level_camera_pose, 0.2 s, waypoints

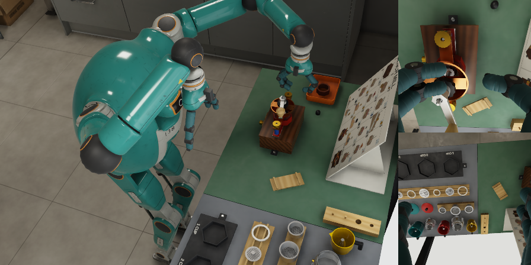R -106 881 795, 1 100 0, 40 0 92, 126, tips 0 -75 146, 12 74 147, -12 74 147. L 200 1155 1167, -3 100 1, 90 4 -44, 39, tips 0 29 130, 12 -27 131, -12 -27 130. Base. Camera 1352, -9 75 65, 99 12 0
R474720449501600500540500592126t500500500i500500500m500500500 L550789542497600501590504456039t500500500i500500500m500500500 B500500500

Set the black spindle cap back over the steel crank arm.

L559797547496600502590505457039
